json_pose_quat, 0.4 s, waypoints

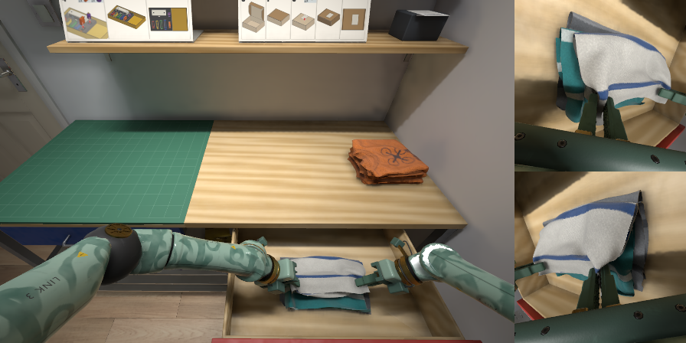R 398 -306 694, 7 59 -80, 2 -80 -59, 6. L 398 -106 691, 4 -60 -80, -5 -80 60, 11. Base. Head 0 43. Camera 152 0 1371, 73 0 -68, 0 -100 0
{"right": {"position": [0.398, -0.306, 0.694], "rotation": [0.313, -0.949, 0.001, -0.038], "gripper": 0.006}, "left": {"position": [0.398, -0.106, 0.691], "rotation": [0.315, 0.949, -0.016, 0.026], "gripper": 0.011}, "base": [0.000, 0.000, 0.000], "head": [0.001, 0.750]}

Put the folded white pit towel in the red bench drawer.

{"right": {"position": [0.380, -0.306, 0.674], "rotation": [0.337, -0.942, 0.007, -0.009]}, "left": {"position": [0.378, -0.106, 0.673], "rotation": [0.338, 0.941, -0.002, 0.000], "gripper": 0.008}, "head": [0.006, 0.763]}
